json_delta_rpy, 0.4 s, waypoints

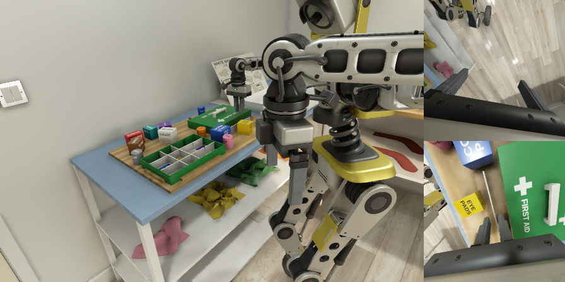R 239 -414 108, 0 0 -100, 67 -75 0, 18. L 305 343 247, 0 0 -100, 0 100 0, 110. Base. Camera 447 716 519, -5 -90 -44, -99 10 -9

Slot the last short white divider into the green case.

{"right": {"position": {"x": -1.6, "y": -0.1, "z": -66.6}, "rotation": {"roll": -0.1, "pitch": 0.1, "yaw": -0.2}}, "left": {"position": {"x": 0.0, "y": 0.0, "z": -0.3}}, "base": {"forward": -0.1, "left": 0.0, "turn_left": 0.0}}
